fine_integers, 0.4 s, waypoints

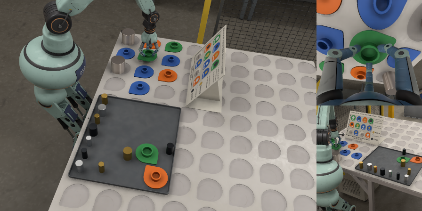R 387 237 61, 0 0 -100, -96 26 0, 45, tips 0 -31 146, 26 15 146, -27 16 146. Base. Camera 596 -1283 1292, -5 67 -74, 98 16 7
38665,23717,6067,19054,-24966,61,4545,0,-3057,14613,2634,1524,14621,-2696,1566,14580,0,0,0

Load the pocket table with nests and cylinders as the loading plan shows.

38644,26927,4642,19862,-24322,9,3144,0,-1484,14087,635,340,13724,-709,437,13755,-68,-55,0
